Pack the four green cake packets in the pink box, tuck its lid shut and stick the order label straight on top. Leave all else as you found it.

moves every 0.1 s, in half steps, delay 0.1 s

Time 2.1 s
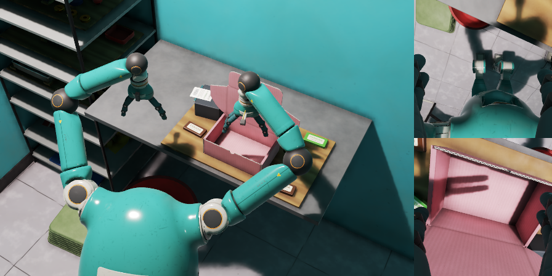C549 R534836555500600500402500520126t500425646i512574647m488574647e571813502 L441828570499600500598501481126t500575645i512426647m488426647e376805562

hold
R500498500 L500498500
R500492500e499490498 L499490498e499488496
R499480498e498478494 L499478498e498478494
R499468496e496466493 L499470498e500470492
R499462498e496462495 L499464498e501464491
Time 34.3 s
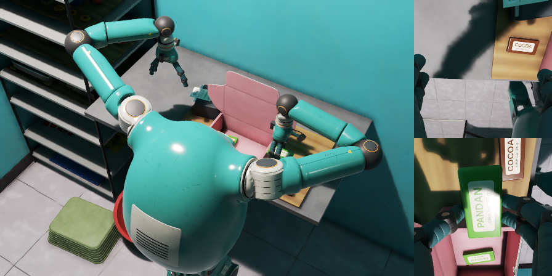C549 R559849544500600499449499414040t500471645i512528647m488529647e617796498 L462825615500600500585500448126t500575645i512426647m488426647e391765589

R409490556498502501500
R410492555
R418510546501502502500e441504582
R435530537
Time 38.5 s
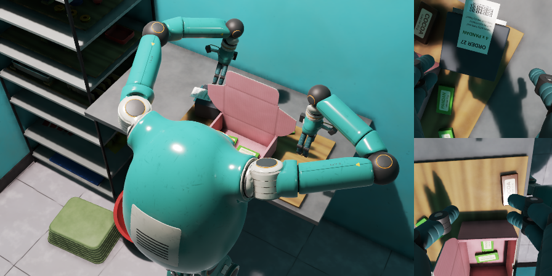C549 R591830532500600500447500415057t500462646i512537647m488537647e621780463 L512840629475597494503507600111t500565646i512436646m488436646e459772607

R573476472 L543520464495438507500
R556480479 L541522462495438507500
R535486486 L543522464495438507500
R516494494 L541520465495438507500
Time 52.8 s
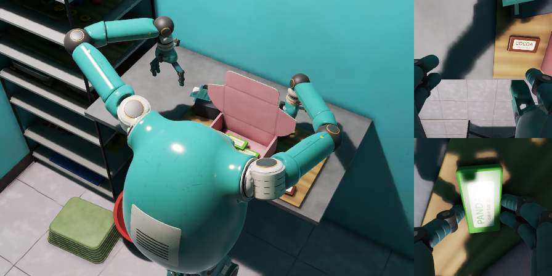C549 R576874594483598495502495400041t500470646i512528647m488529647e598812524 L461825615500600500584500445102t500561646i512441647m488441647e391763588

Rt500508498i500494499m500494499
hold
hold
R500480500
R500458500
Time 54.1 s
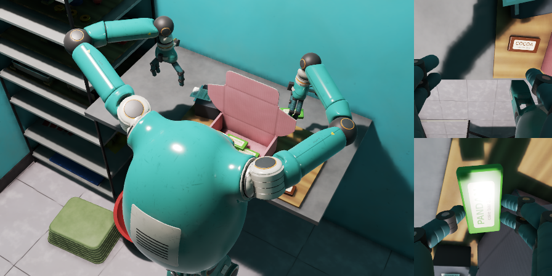C549 R583841584482598499482495402040t500471645i512528647m488528647e611795511 L461825615500600500584500445102t500561646i512441647m488441647e391763588

R556442426500544500500
R553442426498546501500
R536442422497552500500
R512446419499556498500e523460412
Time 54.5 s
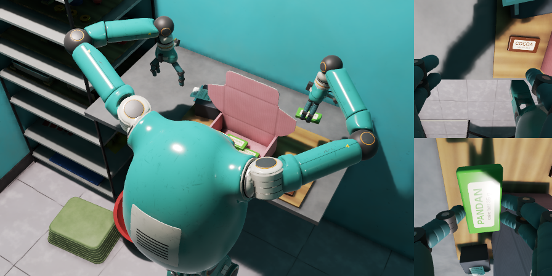C549 R594828568483598505448495415040t500471645i512528647m488528647e619789492 L461825615500600500584500445102t500561646i512441647m488441647e391763588

R472458427500556500500e515462425
R431472438498554501500e507468447
R411484447498550501500e501478473
R403488454498548501500e498480491
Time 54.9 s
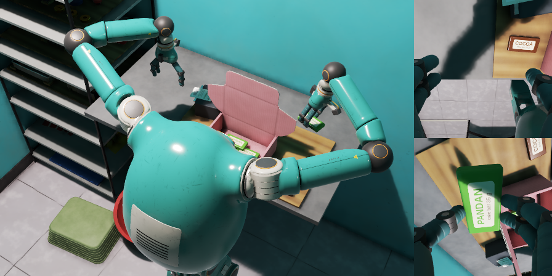C549 R585820552487598512418496443040t500471645i512528647m488528647e621782479 L461825615500600500584500445102t500561646i512441647m488441647e391763588

R400498462498550501500
R398508476498552501500
R403526503500552500500
R411542528500552500500
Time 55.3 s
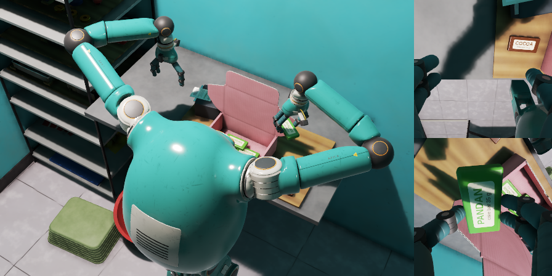C549 R564820546492598516403496478040t500471645i512528647m488528647e619779488 L461825615500600500584500445102t500561646i512441647m488441647e391763588

R423554545500552503500
R432558555500550503500
R434562558500546500500
R434562558500546500500
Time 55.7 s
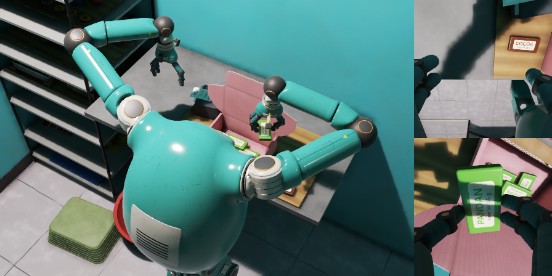C549 R547833556498598517401496516040t500471645i512528647m488528647e610785512 L461825615500600500584500445102t500561646i512441647m488441647e391763588

R434562558501546502500
R439562555501544502500
R454572542501534502500
R471580527501522502500
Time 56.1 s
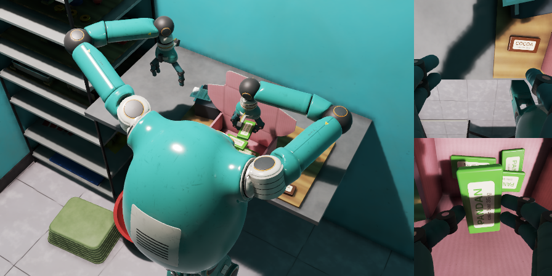C549 R533847569504598517412496547040t500471645i512528647m488528647e597793528 L461825615500600500584500445102t500561646i512441647m488441647e391763588

R488578513
R497566503e497534503
R502550499502500499500
R502532499t500505499i500495499m500496499
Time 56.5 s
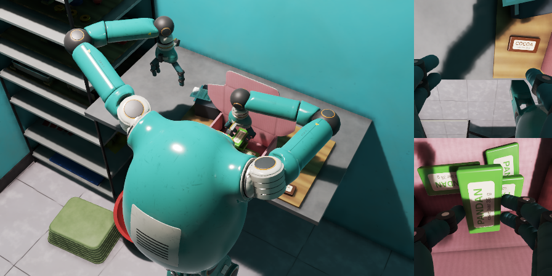C549 R531863571505598517415495552040t500471645i512528647m488528647e595802530 L461825615500600500584500445102t500561646i512441647m488441647e391763588

R500514500t500502500i500498500m500499500
R500504500t500499500i500501500m500501500
Rt500498500i500502500m500502500
Rt500497500i500504500m500503500
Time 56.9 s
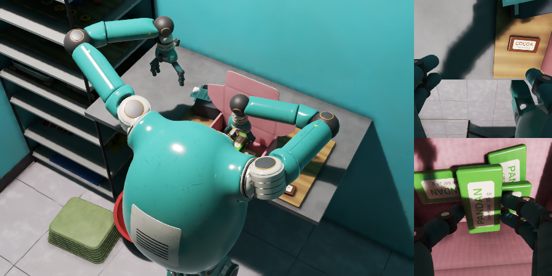C549 R531866571506598517415495553042t500469646i512529647m488529647e595803529 L461825615500600500584500445102t500561646i512441647m488441647e391763588

Rt500496500i500504500m500504500
Rt500494500i500507500m500507500
Rt500495500
hold
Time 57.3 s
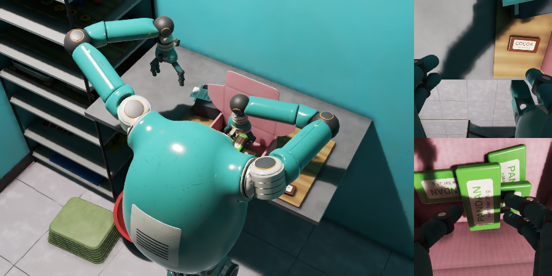C549 R531866571506598517415495552053t500464646i512535647m488534647e595803530 L461825615500600500584500445102t500561646i512441647m488441647e391763588

hold
hold
hold
R500484500
R500464500t500504500i500495500m500496500 Lt500495500i500503500m500504500
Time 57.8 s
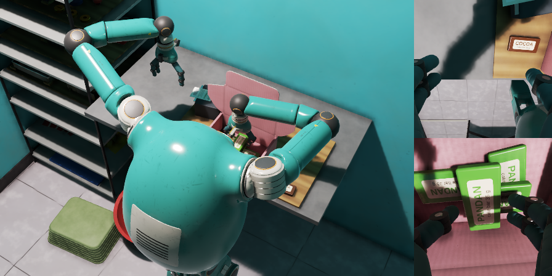C549 R531865571506598517415496552057t500463646i512537647m488537647e595802530 L461825615500600500584500445102t500561646i512441647m488441647e391763588

R500444500t500512500i500488500m500488500 Lt500487500i500511500m500512500
R500436500t500512500i500487500m500488500 Lm500512500
R500444500t500502499i500497499m500498499 Li500511500m500512500
R500462500t500506499i500494499m500495499 Lt500496500i500511500m500512500
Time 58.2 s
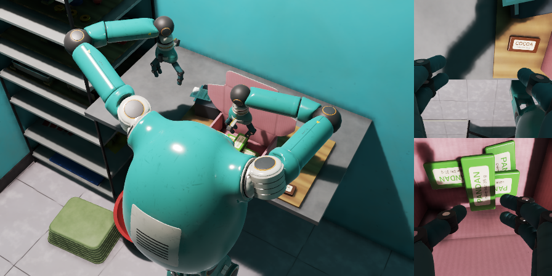C549 R531852571505598518415495552037t500473646i512526647m488527647e595795530 L461825615500600500584500445079t500549646i512452647m488453647e391763588

R500482500t500502499i500497499m500498499 Lt500497500i500511500m500512500
Rt500506499i500495499m500495499 Lt500494500i500511500m500512500
Rt500505499i500496499m500496499 Lt500492500i500512500m500512500
Lt500491500i500512500m500512500
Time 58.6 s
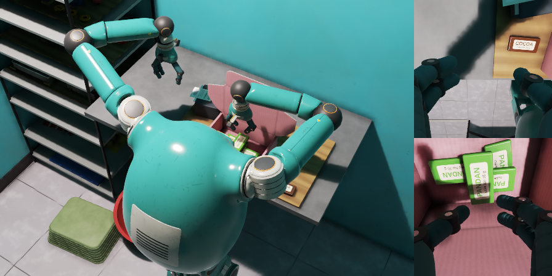C549 R531850571505598517415495552028t500477644i512522646m488523646e595794530 L461825615500600500584500445059t500543646i512465647m488467647e391763588

Rt500499501i500501501m500501501 Lt500489500i500512500m500505500
Rt500497501m500501501 Lt500488500i500506500m500505500
Lt500488500i500504500m500504500
Lt500497499i500504499m500505499
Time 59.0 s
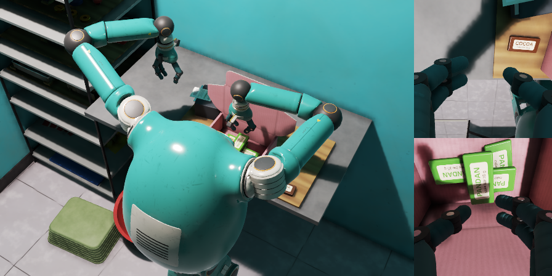C549 R531850571506598517415495553029t500476645i512523647m488524646e595794530 L461825615500600500584500445036t500529646i512475647m488475647e391763588

Lt500498500i500502500m500502500 B498500500
Lt500497499i500502499 B489501500
Lt500493499i500504499m500503499 B476502499
Lt500499500i500499500m500501500 B463502499
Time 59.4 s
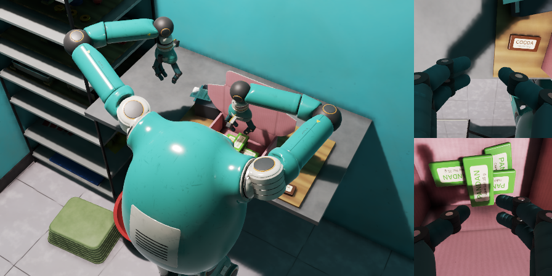C549 R529850568505598517415495553030t500476645i512523647m488524646e592794526 L459826612500600499584500445029t500525645i512479646m488478646e389763584

Lt500499500m500499500 B452503499
B444504499
B440504498
B441504498
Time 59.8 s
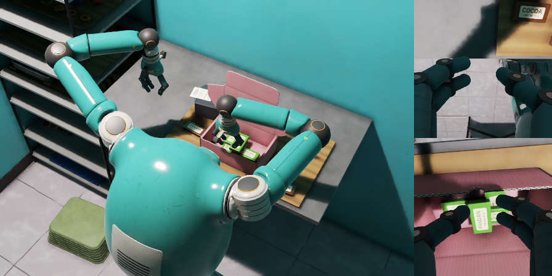C549 R515850548506598517415495553030t500476645i512523647m488524646e579794506 L445825592500600500583500445029t500524645i512477647m488477646e375763565

B444504499
B452503499
B462502499
B474502499
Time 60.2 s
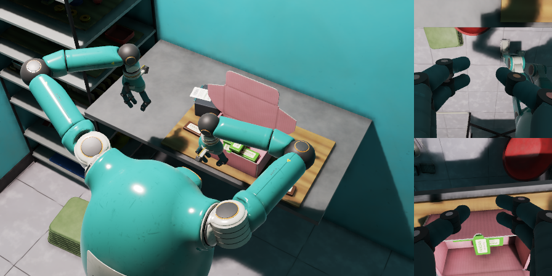C549 R502849529506598518415495553030t500476645i512523647m488524646e566794488 L433825573500600500583500444030t500524645i512477647m488477646e363763548

B488501500
hold
hold
hold
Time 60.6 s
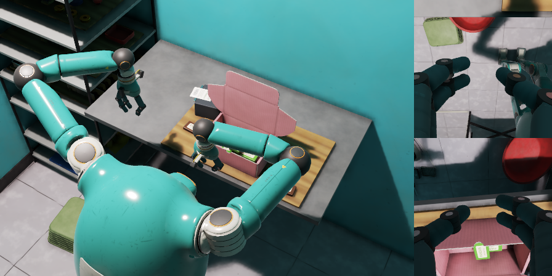C549 R501850527506598517415495553030t500476645i512523647m488524646e565794485 L431825572500600500583500444030t500524645i512477647m488477646e361763545

hold
hold
hold
hold
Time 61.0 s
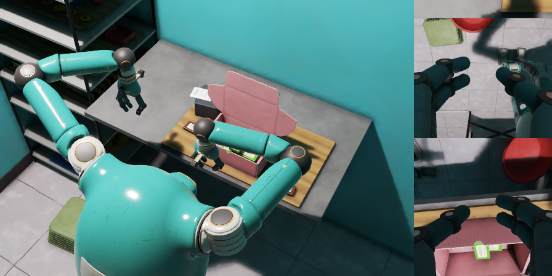C549 R501850527506598518415495553030t500476645i512523647m488524646e565794485 L431825571500600500583500444030t500524645i512477647m488477646e361763545

hold
hold
R514496504498506504500t500501500i500499500m500499500 L512498508500508497500i500501500m500501500
R531490508498514510500t500502500i500498500 L528496518502518493500t500498500i500502500m500502500
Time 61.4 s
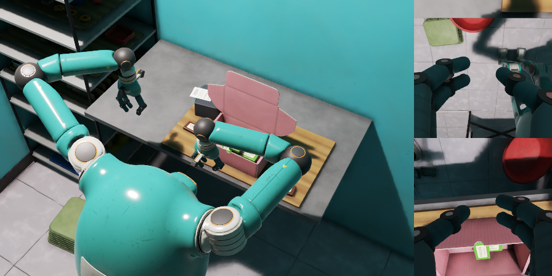C549 R502849527505598517416495555029t500476645i512523647m488523646e565794485 L432825572501600500582499443029t500524645i512477647m488477646e362763546

R554486514494522518500t500505499i500495499m500496499 L546492529502532490500t500501500i500500501m500499500
R571482518494530524500t500500501i500500499m500499500 L562488539504544486500t500497499i500502499m500502499
R585476522492536528500i500501500 L575488547504550483500t500500501i500500499m500500501
R589474523491540529500t500498501 L581486551506554482500t500500501i500500499m500500501
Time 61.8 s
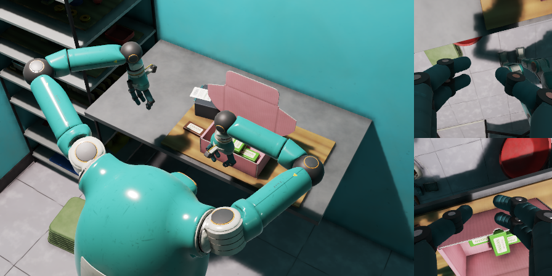C549 R516845531491599513432484572026t500478646i512521646m488522646e575795473 L445823580511599500560493421026t500522645i512479646m488478646e370763552

R593474525489542530500t500499500 L583486553506558482500i500499501
R595474524492540531500 L584486554504558480500e564500532
R595474524492540531500 L585486553506558479500e570506532
R593474522492542531500 L584484554507558481500e576516532
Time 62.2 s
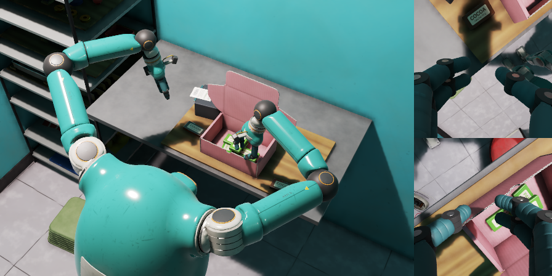C549 R536839536472595512463478590027t500477646i512522646m488522646e583796462 L465820592524597495519490402028t500523646i512478647m488478647e385764559

R593472522492542531500 L582486556507558481500e581520530
R591478522489540530500 L583490553504556480500
R584478520491536529500 L577488550506552482500
R577478518493534525500 L570486548507548483500
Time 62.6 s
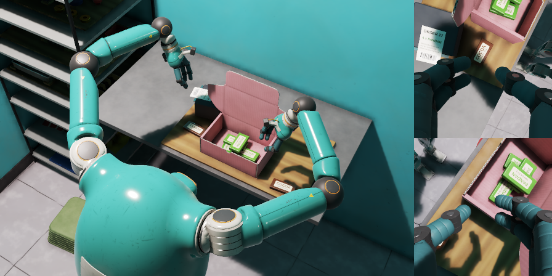C549 R556833541454587517497479598028t500477646i512522646m488522646e585797458 L483817603533593485476493403028t500523646i512478647m488478647e405769565

R574480518493534522500 L564496540505542485500
R572480519494534524500 L559508531504534489500
R572482519493532525500 L551516525503528492500
R573484524493534525500 L535522512502516493500
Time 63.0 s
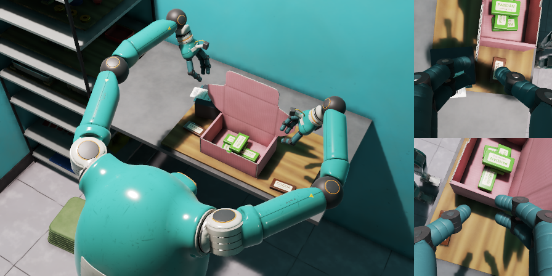C549 R572828545444579526525487596028t500477646i512522646m488522646e583797460 L496818610536590477450498414028t500523646i512478647m488478647e429775565

R574484531493536525500 L520526501502506496500
R553494536493532522500 L507516499
R528508542494524518500
R514518541495518512500 L498502501
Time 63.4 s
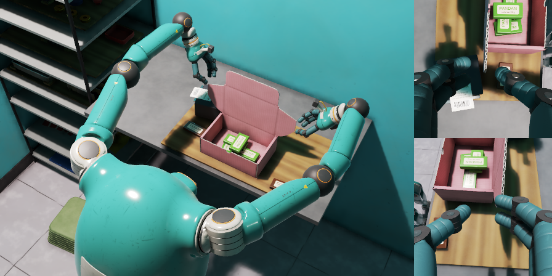C549 R584827553438570536548498588028t500477646i512522646m488522646e576794472 L499821610537590477447500415028t500523646i512478647m488478647e431777565

R498520531497512505500
R487520519 L498500501
R492514507
hold
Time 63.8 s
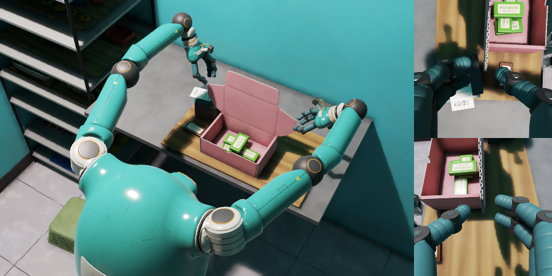C549 R583830558438568538552500585028t500477646i512522646m488522646e573795477 L499822610538590477447500415028t500523646i512478647m488478647e431777565

hold
R498500501
hold
R500502500 L500502500
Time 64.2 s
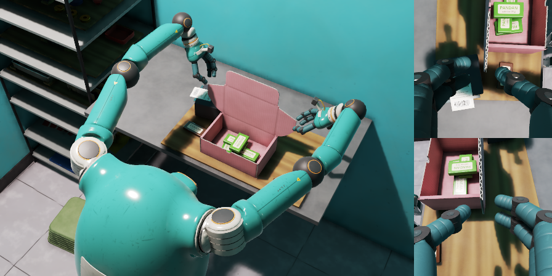C549 R582831558438569538553500585028t500477646i512522646m488522646e573796477 L499822610538590477447500415028t500523646i512478647m488478647e431777565

R495508504 L499510496
R489516509t500505500i500496500m500497500 L499522490t500495500i500505500m500505500
R479524513t500506500i500495500m500496500 L505534488500498500500t500494500i500506500m500506500
R473528515t500506500i500495500m500496500 L514538488t500494500i500506500m500506500
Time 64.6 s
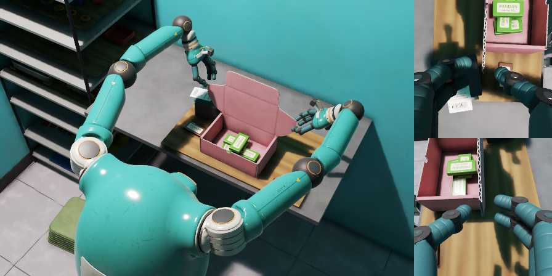C549 R580834560438569538552500585021t500480646i512519647m488520646e573798476 L499826608538590477448500415021t500520646i512481647m488481647e427779566

R478526514t500506500i500495500m500496500 L516532491t500494500i500506500m500506500
R484518512t500506500i500495500m500496500 L513524494t500494500i500506500m500506500
R491508505t500506500i500495500m500496500 L505512496t500494500i500506500m500506500
Rt500506500i500495500m500496500 Lt500494499i500506499m500507499
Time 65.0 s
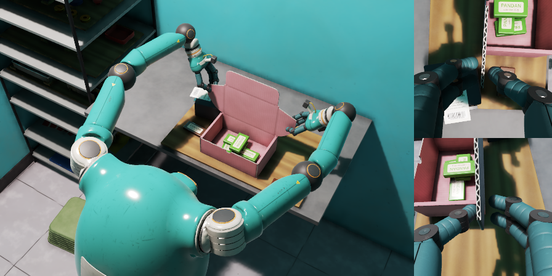C549 R576838562438569538552500585009t500488646i512513647m488515646e573801476 L502832607538590477448500415007t500512646i512488647m488488647e428782566

R502500499t500506500i500495500m500496500 Lt500494499i500506499m500507499
Rt500506500i500495500m500496500e500494500 Lt500495500i500506500m500506500
R500500497500508500500t500501499i500495500m500496500 L499502496500492500500t500499500i500501500m500501500
R496498493500518500500i500500499m500496500 L495502491500482500500t500493496i500505497m500506497
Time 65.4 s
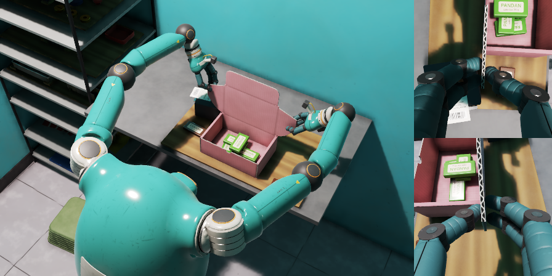C549 R576838562439569540555500584001t500492646i512509647m488511646e575801474 L501831607538590478450500413000t500509646i512492647m488492648e426781566

R491500487500526500500i500500499m500495500 L494502487500474500500t500486492i500510494m500511494
R488500484500532500500t500504499i500496499m500499500 L494500484500468500500t500482490i500513493m500515492e447478503
R486498483500536500500t500512495i500490497m500494497 L493500482498464501500
R484498485501536502500t500518491i500486494m500488494 L494498481498464501500i500512495m500516493
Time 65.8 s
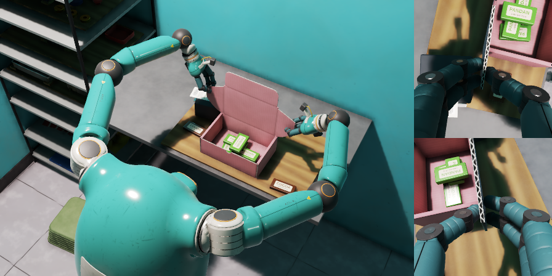C549 R574838559450569553573500569000t500492645i512507647m488510647e584804457 L500832603542590488472500404000t500507645i512494645m488492647e415777567

R481500487501534502500t500519490i500485493m500485492e524490439 L497498481500466500500i500511495m500516492
R481498490500534500500m500484492 L499498480499466498500m500517492
R479498491500534500500t500517491 L500500479499464498500
R477500491500534500500 L503500479499464498500
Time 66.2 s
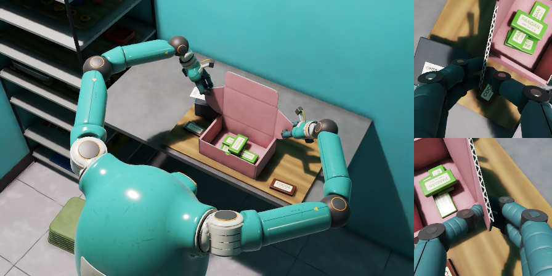C549 R571838556466569564588499547000t500494645i512507646m488510646e589801445 L499832600544590499498500400000t500507644i512494646m488492647e407773566

R475500493500534500500 L506500479499466498500
R475500498500534500500 L507500481499466498500
R473500499500534500500 L509500479500464500500
R473500499500534500500 L508502482500464500500
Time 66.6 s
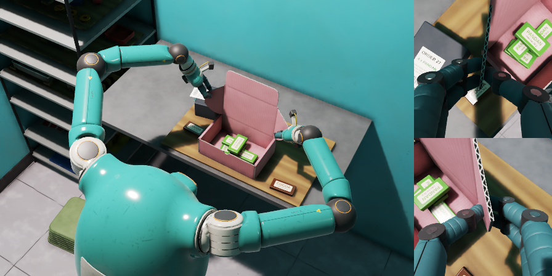C549 R567838555484568571597499522000t500494645i512507647m488510646e590796440 L500831596543590511525500403000t500507644i512493646m488492646e405768565

R474500501500536500500 L510502481500466500500
R476502502502536499500i500484492 L510504481502466499500e515474493
R476504502504534499500 L510504481503466497500e513472491
R476504502506534498500 L509506479505466496500
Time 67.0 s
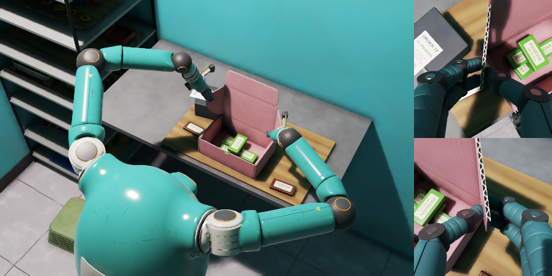C549 R563838554503567574600499496000t500494645i512508647m488509646e590797442 L501831592539589523549501413000t500507644i512493646m488492646e406762563

R476506502507534496500 L510508478505466496500
R474506504509534495500 L509510479506466495500
R476508502512534495500 L509512479509466492500
R476510502512534495500e476558542 L509512479508466491500
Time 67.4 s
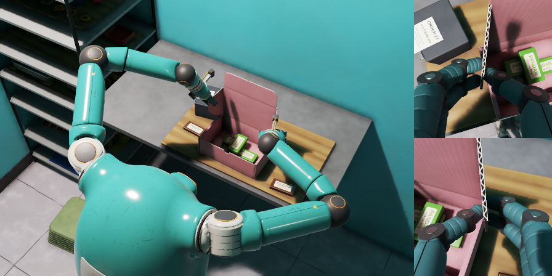C549 R558839553524561575596498471000t500494645i512508647m488509646e587804449 L502832587536586538570502428000t500507644i512493646m488492646e410759562

R476512502513532497500t500516492i500482492m500486494e469572543 L509514479509468489500
R477512504515532495500e463578543 L508516482511470488500
R479516500519530494500e458582537 L507520481512472487500
R480518499522528492500e456584525 L504522480517474486500
